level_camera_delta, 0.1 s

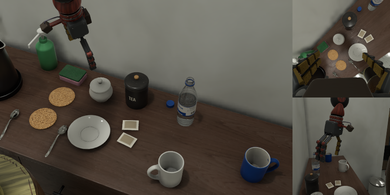R -191 826 934, 7 98 19, 47 13 -87, 132. Camera 1118, 1 74 67, 100 -1 0

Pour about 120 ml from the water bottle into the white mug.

R545521482516496488500
